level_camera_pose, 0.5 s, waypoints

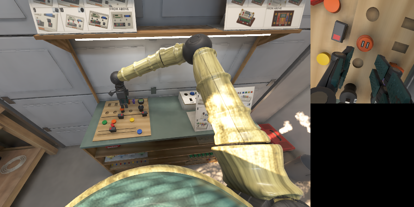R -243 576 591, 0 100 -1, -11 1 99, 43. Base. Head -10 44. Camera 1518, 0 69 72, 100 0 0
R439644398500600499489501599043 B500500500 E500500

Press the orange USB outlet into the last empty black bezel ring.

R431646396499600501489499599043 B501500500
